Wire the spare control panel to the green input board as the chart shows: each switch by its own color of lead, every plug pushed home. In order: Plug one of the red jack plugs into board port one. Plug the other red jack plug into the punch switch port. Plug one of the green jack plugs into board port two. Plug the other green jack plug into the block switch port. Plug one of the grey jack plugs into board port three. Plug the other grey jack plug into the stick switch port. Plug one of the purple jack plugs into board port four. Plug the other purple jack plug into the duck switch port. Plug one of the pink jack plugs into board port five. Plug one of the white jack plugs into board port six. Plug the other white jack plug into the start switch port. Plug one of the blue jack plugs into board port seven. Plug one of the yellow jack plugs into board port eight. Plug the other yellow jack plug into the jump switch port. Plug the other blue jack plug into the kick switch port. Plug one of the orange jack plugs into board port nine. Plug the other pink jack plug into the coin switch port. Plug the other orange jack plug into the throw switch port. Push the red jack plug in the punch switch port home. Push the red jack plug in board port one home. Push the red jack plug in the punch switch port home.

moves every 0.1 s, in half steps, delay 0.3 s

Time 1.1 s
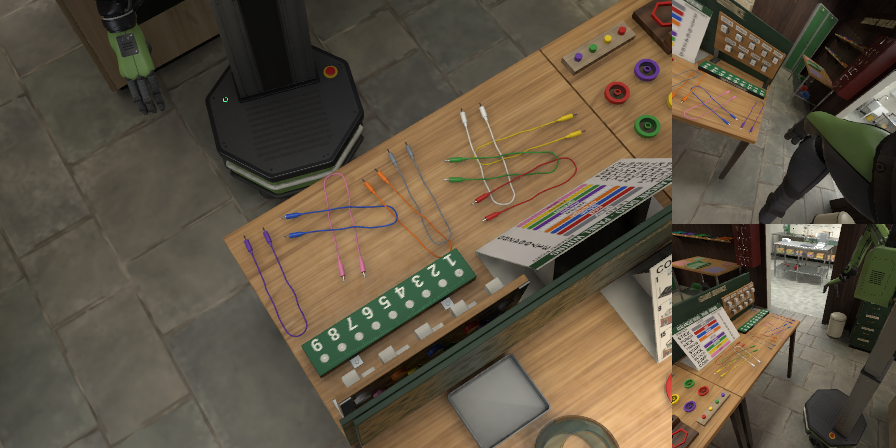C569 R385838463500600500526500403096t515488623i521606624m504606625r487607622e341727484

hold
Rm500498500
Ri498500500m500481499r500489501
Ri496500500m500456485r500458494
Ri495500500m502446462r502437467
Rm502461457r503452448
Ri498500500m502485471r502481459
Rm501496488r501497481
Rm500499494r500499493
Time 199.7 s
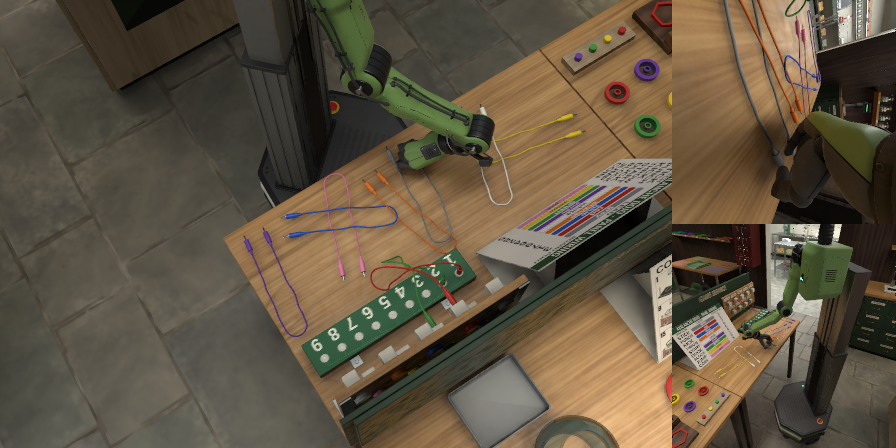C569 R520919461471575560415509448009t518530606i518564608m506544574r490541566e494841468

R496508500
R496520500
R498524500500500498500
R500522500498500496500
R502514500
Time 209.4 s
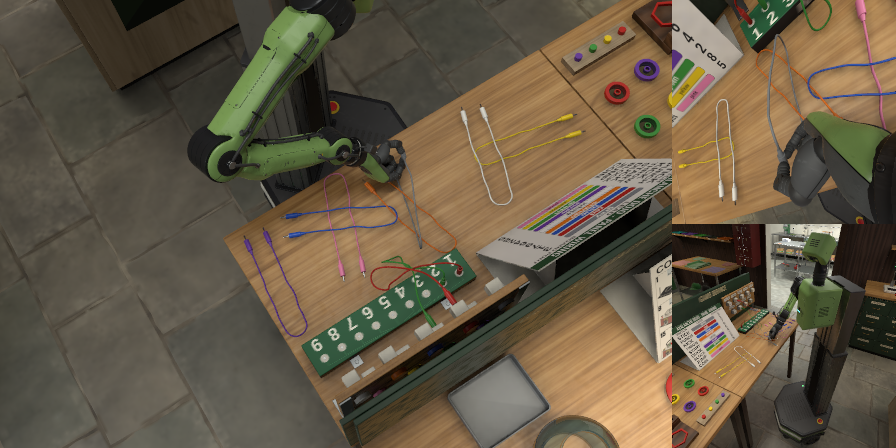C569 R515907453570536561510581442001t518536606i518558608m506546562r490544555e423828416

hold
B501500505
B504500519
B508500538
B512501551
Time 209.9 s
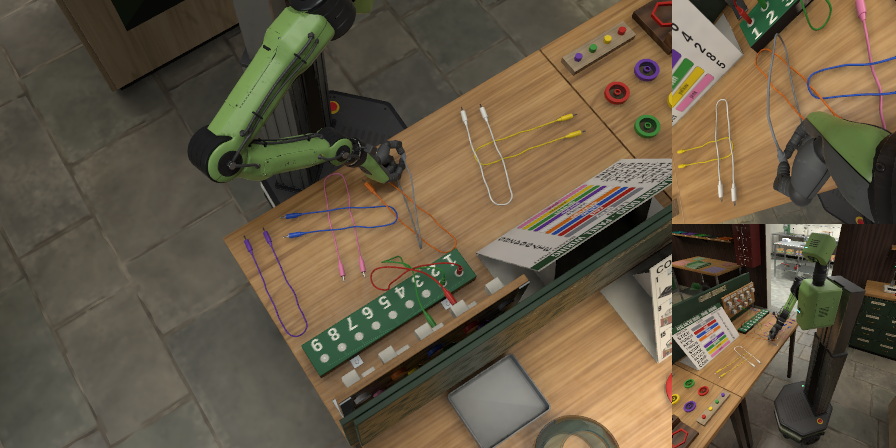C569 R515907453570536562510581442001t518536606i518558608m506546562r490544555e423828416

B513501555
B511500548
B507500534
B503500516
hold
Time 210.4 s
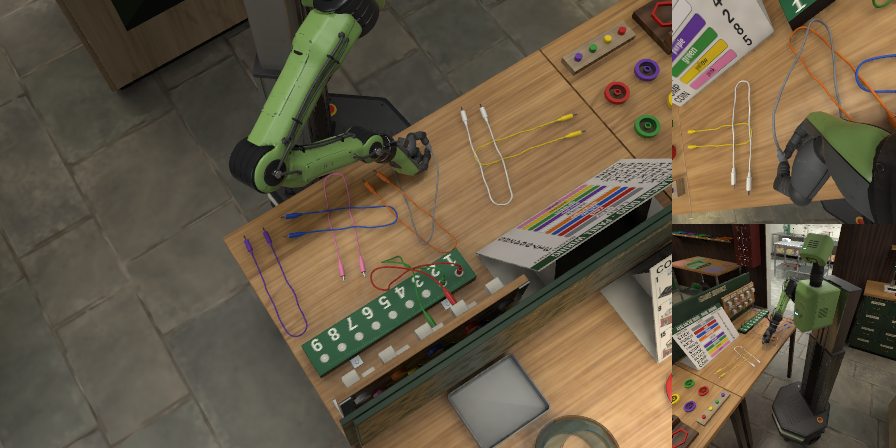C569 R531908460560536572519581444001t518536606i518558608m506546562r490544555e443828410

hold
hold
hold
hold
hold
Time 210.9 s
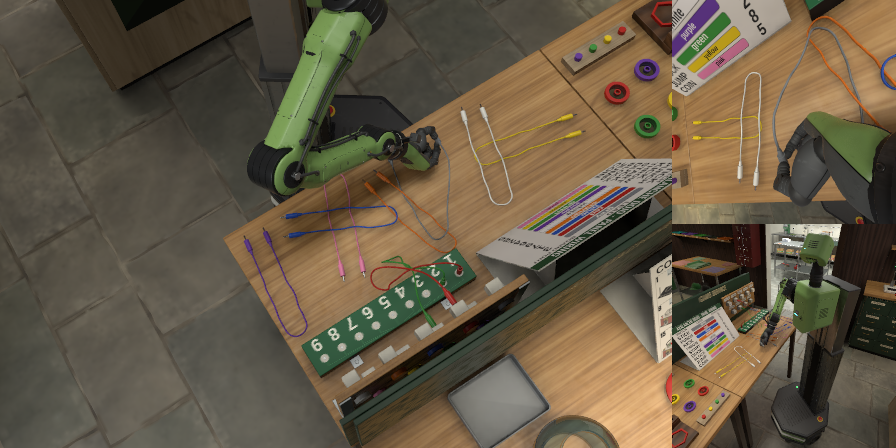C569 R534907462557535574522581445001t518536606i518558608m506546562r490544555e452828408

hold
hold
hold
R500502502507488492500
R498502500517474483500
R494500494519468477500
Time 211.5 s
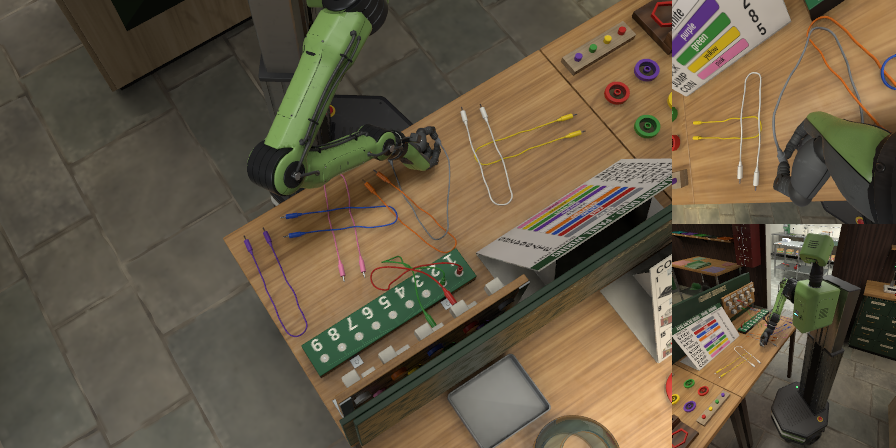C569 R534907462557536574522581445001t518536606i518558608m506546562r490544555e452828408

R489496491516468473500t500509495
R483490487512470465500
R479486485507470457500
R473482482503472452500
R466480476503476448500
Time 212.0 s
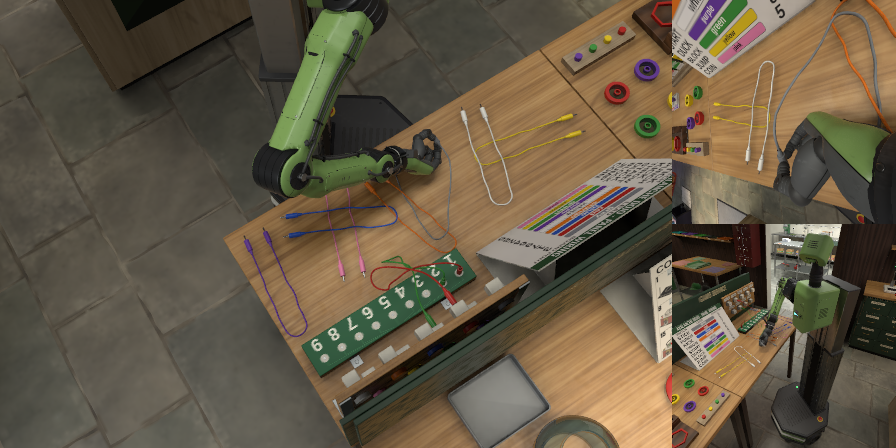C569 R533907462544518588545581461001t518536606i518558608m506546562r490544555e455826406

R458480469505480452500t500511494i502489494r500500501
R448478463507484457500t501513493i503488493
R433480452508486465500t502515491i503486491
R420484441508488471500t502516490i501484490
R409490430507492484500t503518488i499483488
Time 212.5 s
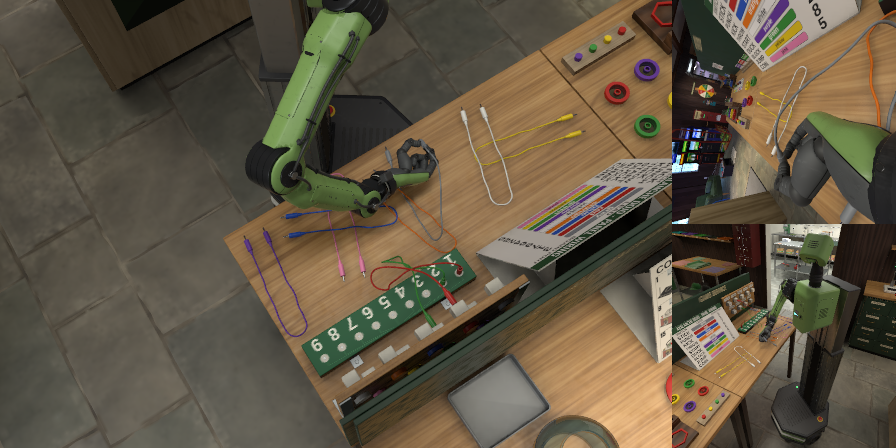C569 R522901455524499597584551480001t517536606i519558608m506546562r490544556e450831411

R405496422506496494500t504519488
R404500416502502502500t504520487i504481487
R406504412497506508500
R412508407491508515500
R419510401483510519500
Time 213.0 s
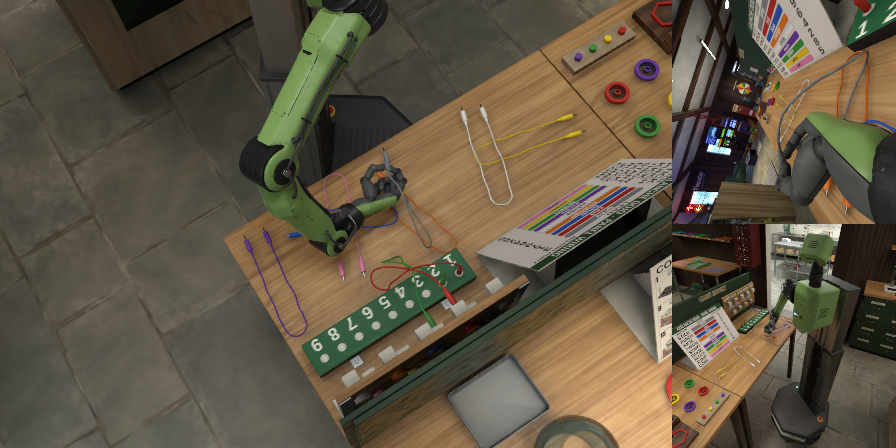C569 R499899438516491598592536488000t516536606i518558608m506546562r490544556e447831412

R433510394475510522500
R445508389467510522500
R464508384459508519500
R484506381453506513500
R507504383448504503500
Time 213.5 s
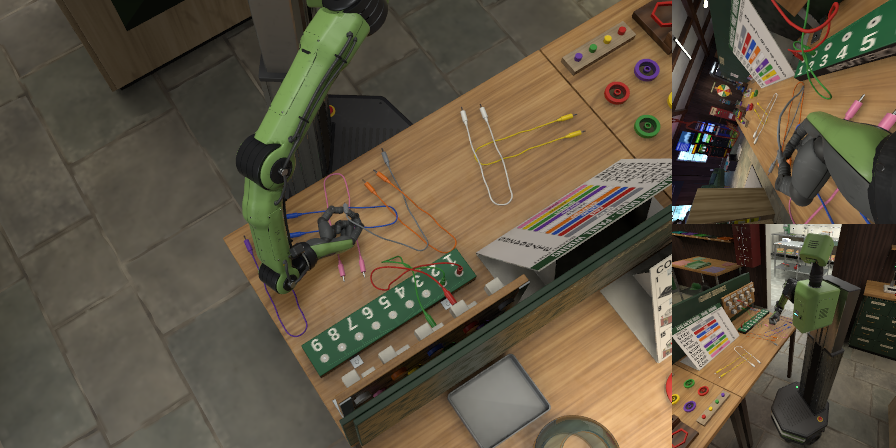C569 R479902414524506597586545476000t517536607i518557608m506546562r490544556e446831412

R525504388443502494500
R540502403443500482500
R553502418446498475500
R564504434450496473500
R577504447456494475500
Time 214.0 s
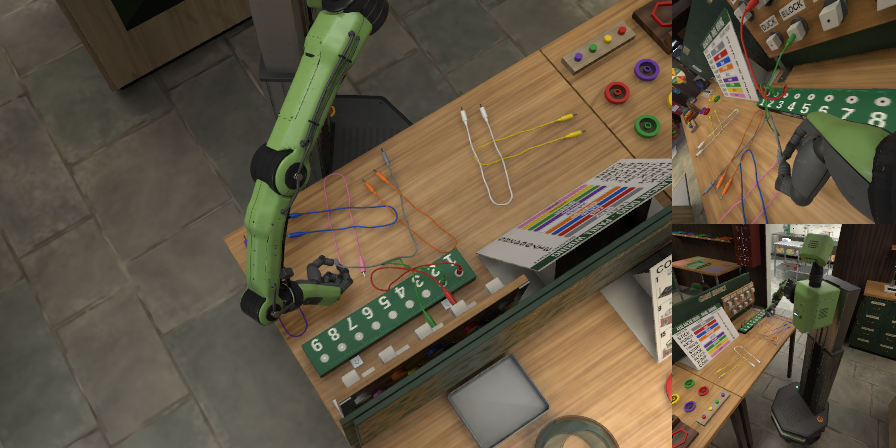C569 R477905381527552581582532452000t517536607i518557608m506546562r490544556e456834408

R594504466473496480500
R611506483487496489500t504519487i504483489
R620508502498496494500t503517489i503485490r500500499
R618508520504496498500t504518488i504484490
R602508531504494498500t504520487i504482488
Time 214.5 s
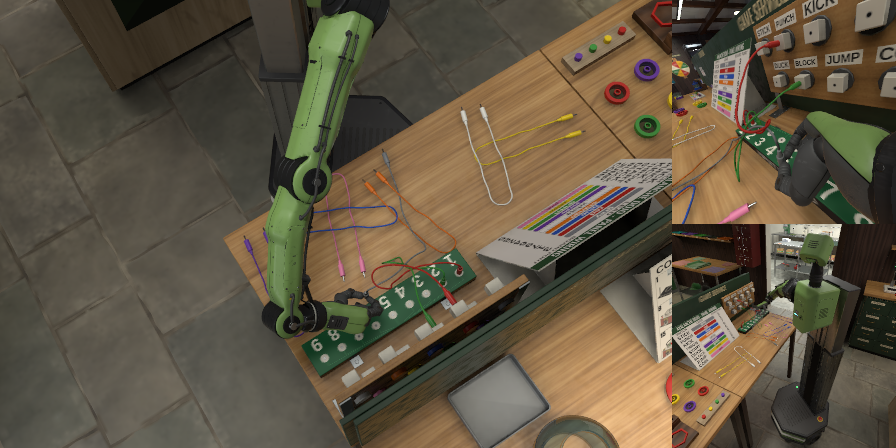C569 R497906366537570560587496451000t517536607i518557608m506546562r490544556e465837406

R578504533504494500500t504521486i504482487
R543502519
R514500507t503519487i504482488
Rt502515491i503486491
Rt502511494i502490494m500500499
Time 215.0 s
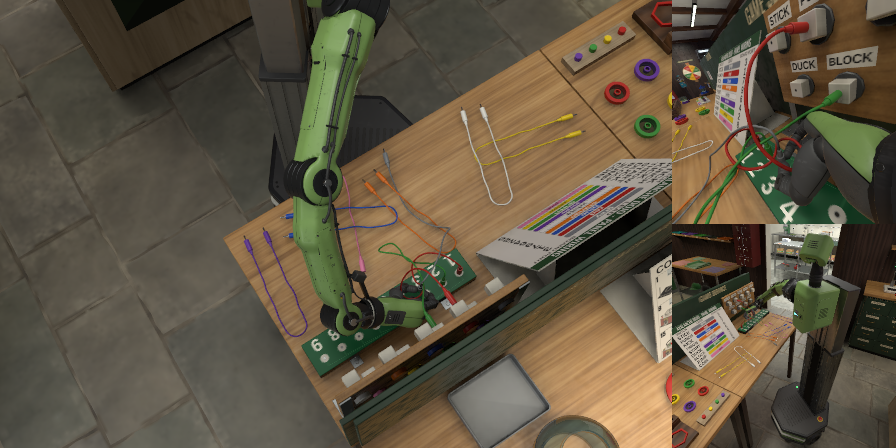C569 R522908371535568564589495455000t517537607i518557608m506546562r490544555e468834404

Ri502490495
Rm501500500
R502500500
hold
R502500502500500500500
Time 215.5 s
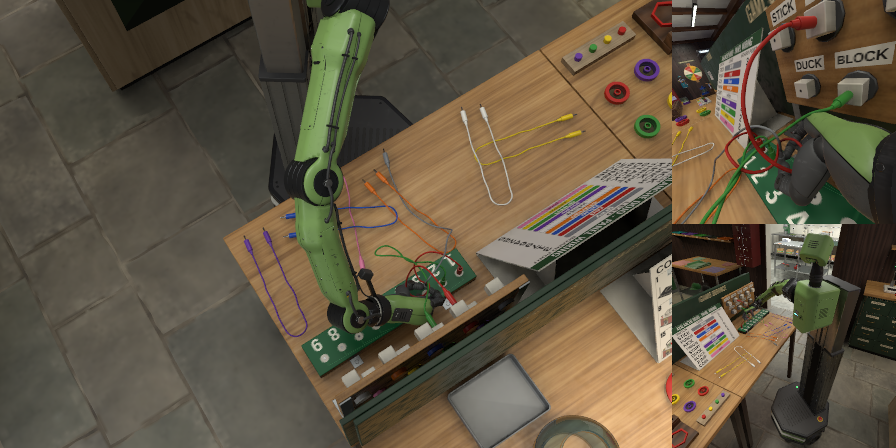C569 R524908372535568564589496455000t517537607i518557608m506546562r490544555e469834404

hold
hold
hold
hold
hold
